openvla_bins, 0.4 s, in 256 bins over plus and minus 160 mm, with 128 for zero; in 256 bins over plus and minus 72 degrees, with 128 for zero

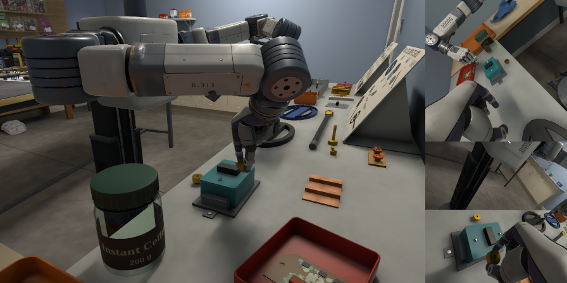R 65 42 563, 1 93 36, -25 -34 91, 11, tips 15 29 124, 15 65 125, 7 45 63, -10 42 56, -22 41 51. L 177 -138 869, 1 94 35, 47 -32 82, 21, tips 15 -22 124, 15 -72 125, 7 -43 74, -10 -41 66, -21 -39 60. Camera 354, -1 -93 -35

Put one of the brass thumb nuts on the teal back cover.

126 114 163 128 54 99 0 128 128 128 128 128 128 128 128 128 128 128 128 128 128 128 128 128 128 128 128 128 56 128 128 128 128 128 128 128 128 128 128 128 128 128 128 128
